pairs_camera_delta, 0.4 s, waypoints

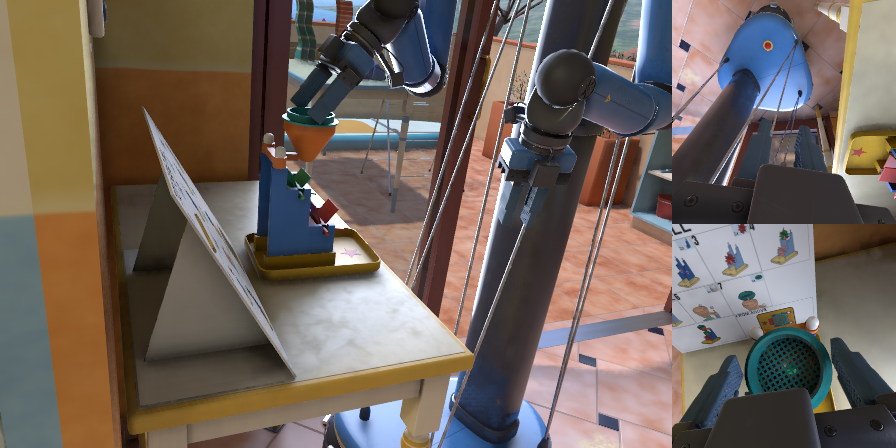R -46 -197 934, -65 76 9, -33 -39 86, 94. L 283 -13 872, -11 81 57, -99 -6 -10, 27. Base. Camera 471, 9 -92 -39

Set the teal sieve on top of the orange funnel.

R: position x=+7 y=-18 z=-8 rotation rx=-0.1 ry=+0.0 rz=+0.0 | L: position x=+0 y=+0 z=+1 | base forward=+0 left=+0 turn_left=+0.0
